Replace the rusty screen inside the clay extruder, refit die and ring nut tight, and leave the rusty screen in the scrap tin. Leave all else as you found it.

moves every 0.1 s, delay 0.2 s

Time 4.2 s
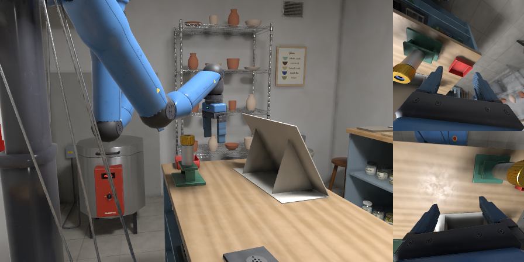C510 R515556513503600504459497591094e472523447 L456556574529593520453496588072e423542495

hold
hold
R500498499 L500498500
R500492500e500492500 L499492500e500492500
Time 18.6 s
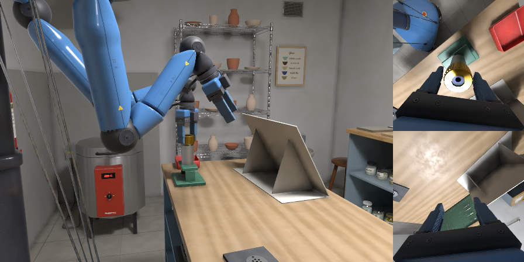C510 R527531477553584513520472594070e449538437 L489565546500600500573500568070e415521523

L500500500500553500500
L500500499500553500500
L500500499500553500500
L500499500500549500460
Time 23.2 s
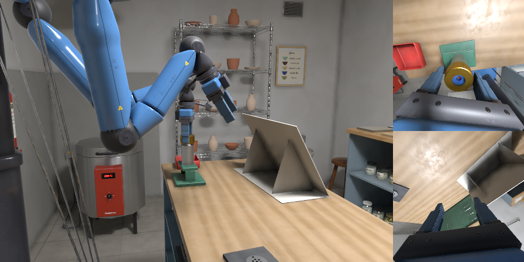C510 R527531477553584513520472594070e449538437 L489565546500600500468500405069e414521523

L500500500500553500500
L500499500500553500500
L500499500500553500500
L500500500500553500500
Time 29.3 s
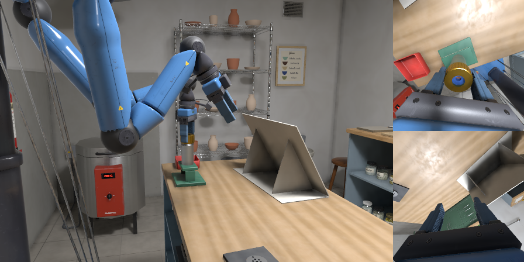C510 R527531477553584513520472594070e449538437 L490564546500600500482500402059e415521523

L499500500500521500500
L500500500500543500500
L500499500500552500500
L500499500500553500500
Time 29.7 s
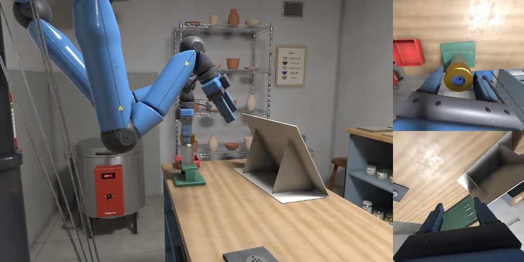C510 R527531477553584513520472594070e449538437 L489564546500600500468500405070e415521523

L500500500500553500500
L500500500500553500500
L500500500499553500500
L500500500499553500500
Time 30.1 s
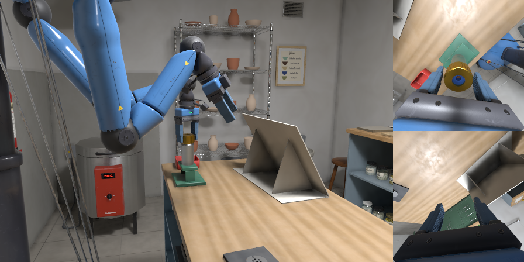C510 R527531477553584513520472594070e449538437 L489564546500600500409500458070e415521523

L500499500500553500500
L499500500500553500500
L499500500500553500500
L500500500500553500500
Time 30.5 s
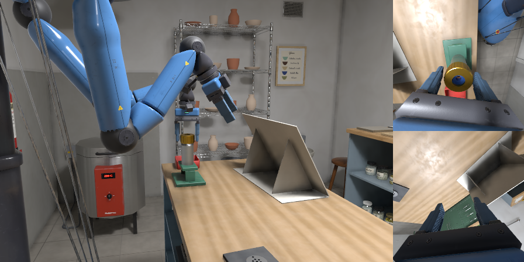C510 R527531477553584513520472594070e449538437 L490564546500600500404500527070e415521523

L500499500500553500500
L500499500500553500500
L500500500500553500500
L500500500500553500500
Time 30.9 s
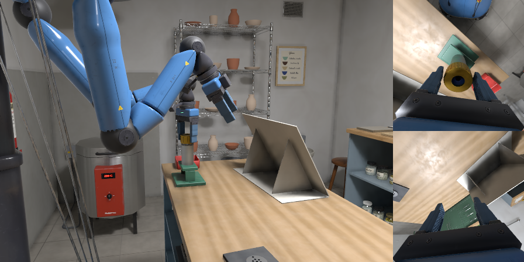C510 R527531477553584513520472594070e449538437 L489564546500600500453500588070e415521523

L500500499500553500500
L500499499500553500500
L500499500500553500500
L500500500500553500500
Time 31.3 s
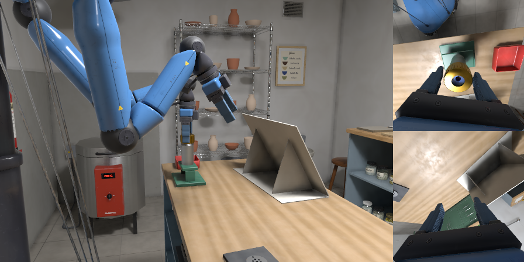C510 R527531477553584513520472594070e449538437 L489564546500600500531500595070e415521523

L499500500500553500500
L499500500500553500500
L500500500500553500500
L500500500500553500500
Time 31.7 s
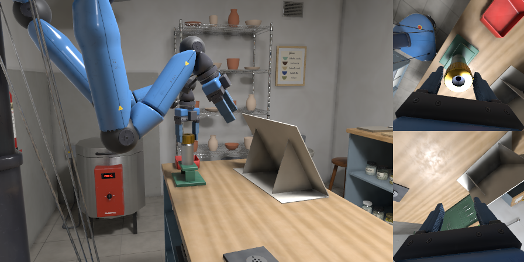C510 R527531477553584513520472594070e449538437 L489564546500600500590500543070e414521523

L500499500500553500500
L500499500500549500460
L500500500500531500460
L500500500500511500460
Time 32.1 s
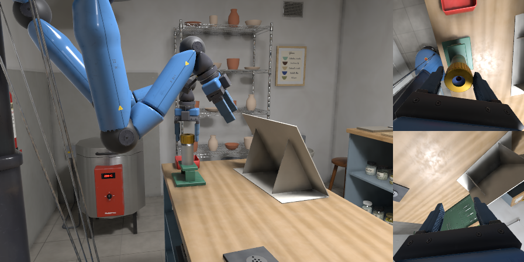C510 R527531477553584513520472594070e449538437 L489564546500600500590500457070e415521523

L500500500500501500460
L499500500500500500490
L499500500500500500490
L499500500500500500490
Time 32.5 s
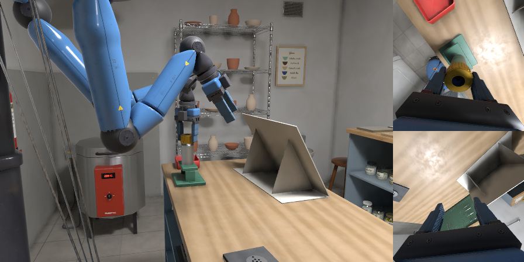C510 R527531477553584513520472594070e449538437 L490564546500600500586500448059e415521523

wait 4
L500499500500477500500
L500499500500455500500
L500499500500448500500
L499499500500447500500
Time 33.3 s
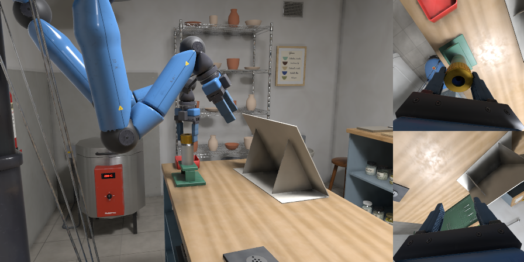C510 R527531477553584513520472594070e449538437 L490564546500600500595500470059e415521523

L499499500500446500500
L499499500500447500500
L500499500500447500500
L500499500500447500500
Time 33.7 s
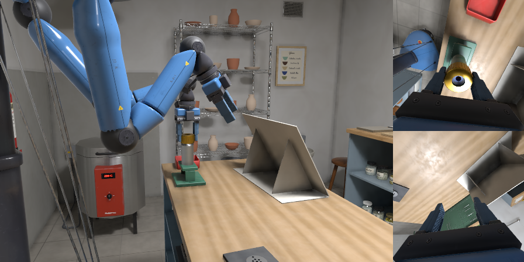C510 R527531477552584513520472594070e449538437 L489564546500600500588500548059e415521523

L500499500500447500500
L500499500500447500500
L500499500500447500500
L500499500500447500500
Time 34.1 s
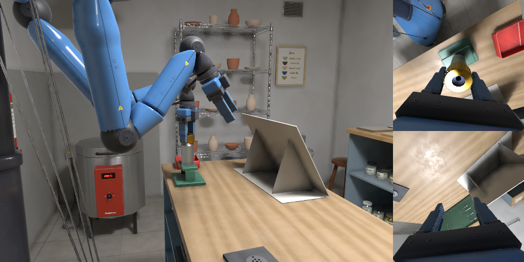C510 R527531477553584513520472594070e449538437 L489564546500600500526500597059e415521523

L499499500500446500500
L499499500500446500500
L500499500500447500500
L500499500500447501500
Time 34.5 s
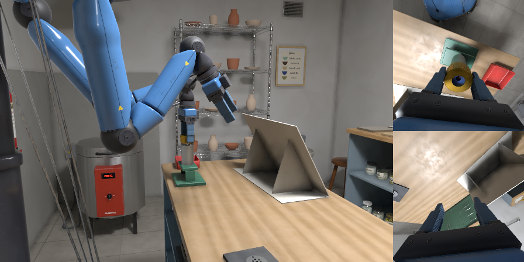C510 R527531477553584513520472594070e449538437 L489564546500600500448500585059e414521523

L500499500500447501500
L499499500500447500500
L499499500500447500500
L499499500500447500500
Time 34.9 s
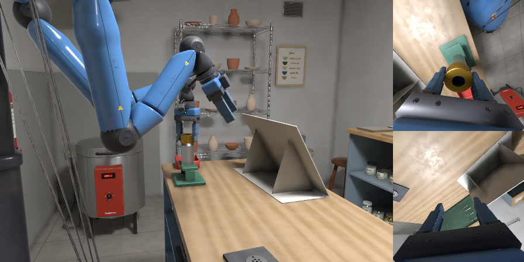C510 R527531477553584513520472594070e449538437 L490564546500600500402500521059e414521523

L499499500500447500500
L499498500500447500500
L499498500500447500500
L499497500500447500500
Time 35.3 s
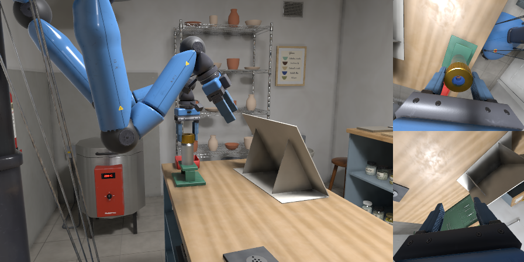C510 R527531477552584513520472594070e449538437 L490564546500600500417500444059e414521523

L499497500500446500500
L499496500500450500500
L500497500500469500500
hold
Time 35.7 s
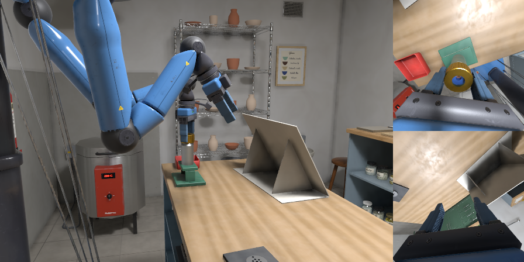C510 R527531477552584513520472594070e449538437 L489564546500600500483500401059e415521523

hold
hold
hold
hold
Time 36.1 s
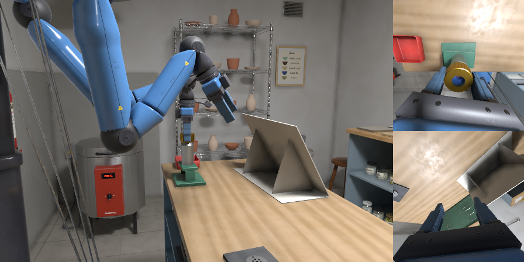C510 R527531477553584513520472594070e449538437 L490563546500600500501500400059e415521523

L499487500
L500477499
L506479493500505499500
L512488486500510500500
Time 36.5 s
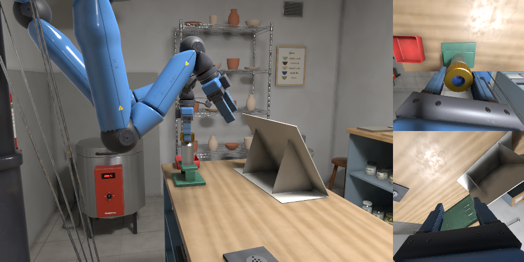C510 R527531477553584513520472594070e449538437 L490558546500600500501500400059e416520523

L517494481500515500500
L519498478500517501500
L519501476500518500500
L518504476499519500500
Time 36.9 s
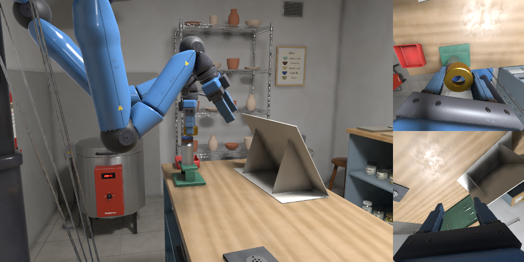C510 R527531477553584513520472594070e449538437 L496555539500600500480500402059e421517521

L514509477499518500500
L510514477500518499500
L506518478500518499500
L503520479500519500500
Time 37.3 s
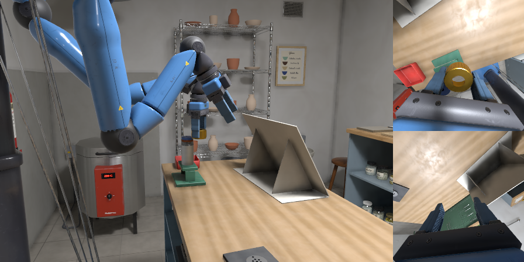C510 R527531477553584513520472594070e449538437 L502559530499600500457499410059e425514517

L501522481500519500500
L499524482500518499500
L497525483500518499500
L496525484500518500500
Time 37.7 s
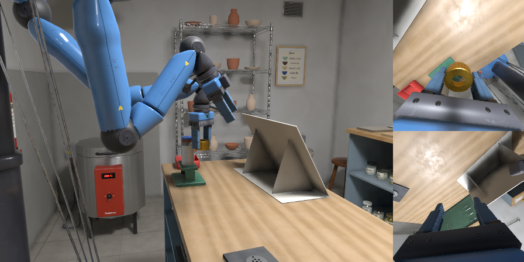C510 R527531477553584513520472594070e449538437 L504568521500600500433500426059e424515513

L496524485500518500500
L495524485500518500500
L495525485499518500500
L495525485499518500500
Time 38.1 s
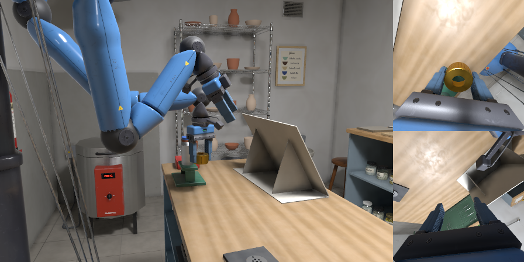C510 R527531477553584513520472594070e449538437 L502581513500600500413500450059e422517510

L495525485500519500500
L495525486500518500500
L496522488500516499500
L497519490500513499500
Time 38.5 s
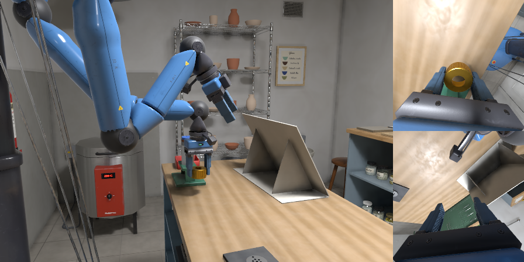C510 R527531477553584513520472594070e449538437 L500592507499600500404499474059e422517507

L497517493500508500500
L499515496
L499514498500501500500
L500513499
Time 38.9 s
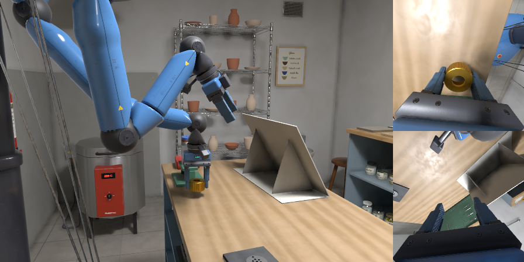C510 R527531477553584513520472594070e449538437 L498601503500600500401500490059e423516506

L500508500
hold
hold
hold
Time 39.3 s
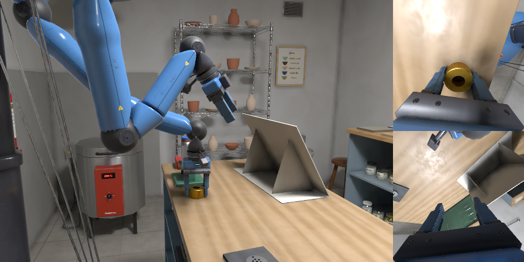C510 R527531477553584513520472594070e449538437 L498605503500600500400500490059e425514506

L500499500500500500516
hold
L500499499
hold
L499500500
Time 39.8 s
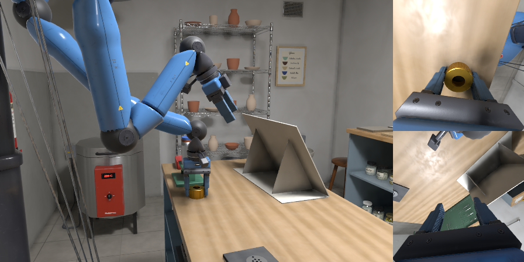C510 R527531477553584513520472594070e449538437 L499605503500600500400500490067e426514505

hold
L499498500
L500488500
L500476501
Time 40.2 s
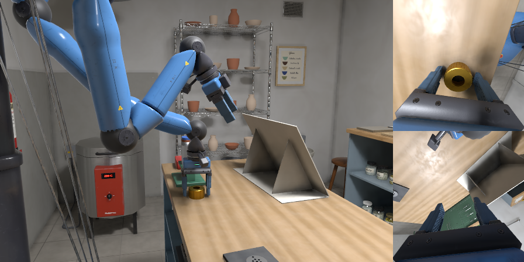C510 R527531477553584513520472594070e449538437 L498604503500600500400500490075e425514506

L494469508500504500500
L488466517500509500500
L483467524500513500500
L480469529500516500497
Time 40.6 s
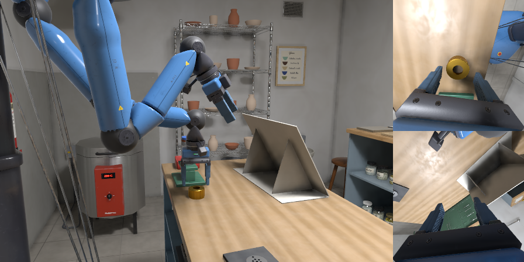C510 R527531477552584514520472594070e449538437 L496592507500600500400500497075e417521507

L478469532500517501500
L479469533500517501500
L482469533500518501500
L485469534500518501500
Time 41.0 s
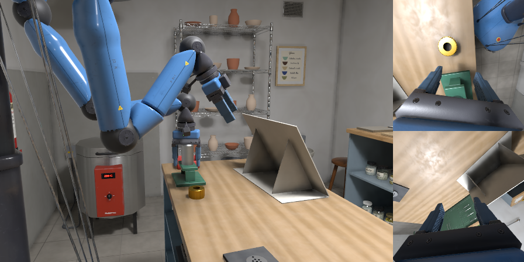C510 R527531477553584514520472594070e449538437 L487578520501600499402501521074e408527512

L491469536501517501500
L499469536501517500500
L508472535500517500500
L514476532500515501500
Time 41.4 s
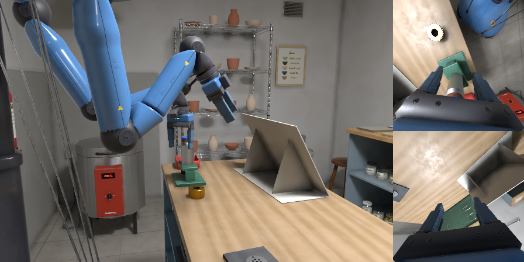C510 R527531477553584514520472594070e449538437 L484565535501600500411501546072e408526518

L513483524500511501500
L509488515500507500500
L504494507501504500500
L501498502501501500500
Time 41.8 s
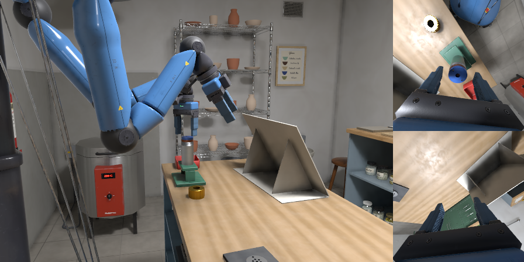C510 R527531477552584513520472594070e449538437 L489557546500600499421501561072e416520524

L500499500
hold
hold
hold
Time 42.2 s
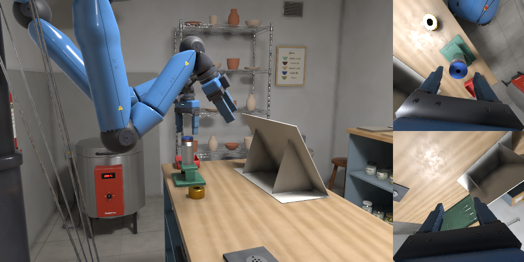C510 R527531477553584514520472594070e449538437 L489556546500600500422500562072e416520524

L500506500
L499512499
L499513499
L499510500
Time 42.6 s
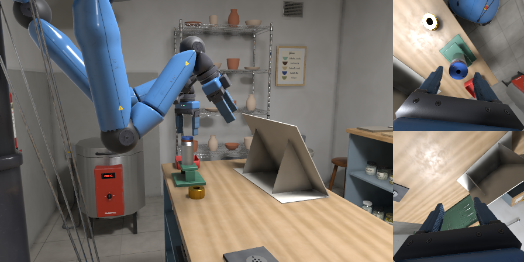C510 R527531477553584513520472594070e449538437 L489559546500600500421500562072e416520524

L499506500
hold
hold
L500500500500500500460
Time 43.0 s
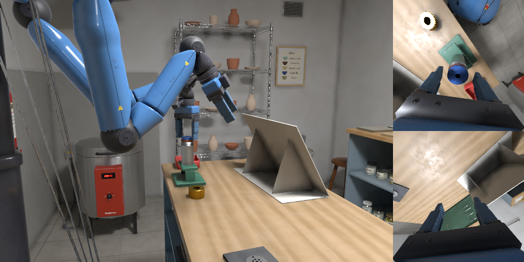C510 R527531477553584513520472594070e449538437 L489562546500600500421500562072e415521523

L500500500500500500460
L500499500500500500460
L500499500500500500460
L500499500500500500460
L500500500500500500490
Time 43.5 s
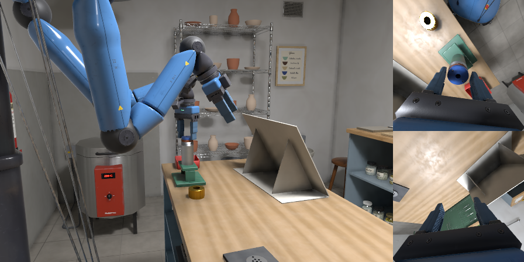C510 R527531477553584513520472594070e449538437 L489562546500600500421500562048e415521523

L500500500500500500490
L500500500500500500490
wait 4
R494504511499497500500 L500489500500500499500
R487508524497494501500 L498479501501500497500
R480512535495491501500 L486481507503500493500
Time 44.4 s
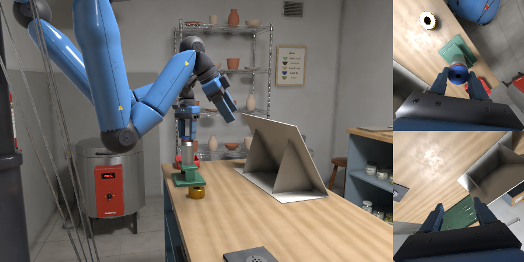C510 R527531477553584514520473594070e448538437 L489562546500600500421500562047e415521523

R476514543495489501500 L472488514505499490500
R474516546495488501500 L461493519506497491500
R474516546495488502500 L455497521506497493500
R475516546495488502500 L453499521505497494500
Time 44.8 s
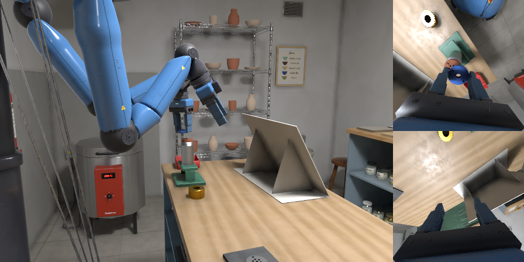C510 R518537494549586515506480598070e448538440 L482554550512599505421506561047e403528522

R476515545495487502500 L453499521505497496500
R476516545495487502500 L453499521504497498500
R476516546495488502500 L453499521503498498500
R475516546495488502500 L454499521503498499500
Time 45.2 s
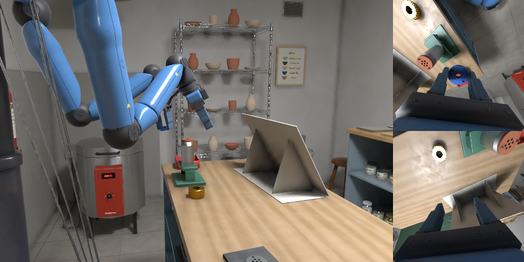C510 R507544514544588516488488599070e449536448 L461553560520597513419508558047e385535519

R475516545495487502500 L457499519502497499500
R476515544495488502500 L467500514
R479514540496489501500 L479500509501499500500
R484511531497491501500 L491500505
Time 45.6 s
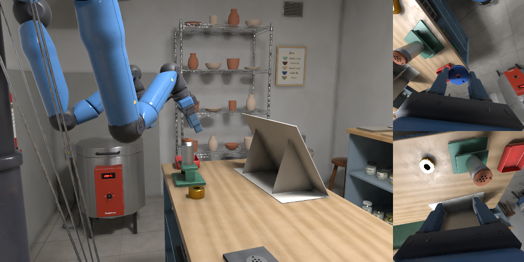C510 R496551534539591516470496595070e449533459 L442553569522596517417509555047e374537516

R490507520498494501500 L498500502501500500500
R496503510499497501500
hold
R500499500
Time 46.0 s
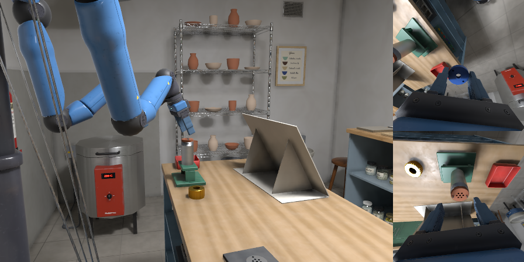C510 R490556547536592515460501591070e449531466 L438553571522596518417508555047e373538515

hold
hold
hold
R500508500
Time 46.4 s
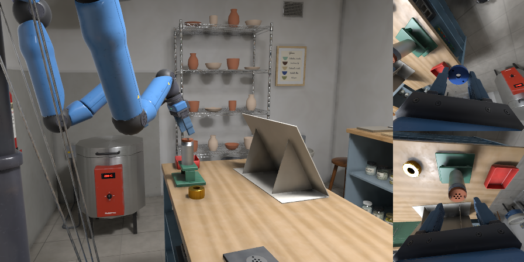C510 R490555547536592516459500591070e449531466 L438553571522596518417508555047e373538515

R500516499
R499518499
R499515500
R499509500
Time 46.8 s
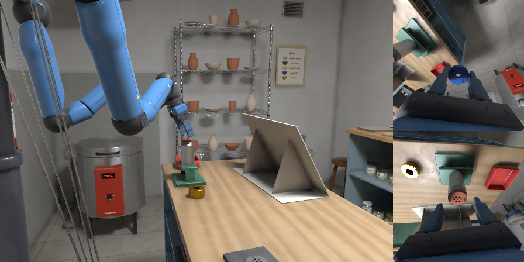C510 R490560547536592516460500591070e449532464 L438553571522596518417508555047e373538515

hold
hold
R500499500500500500460
R500499500500500500460
R500499500500500500460
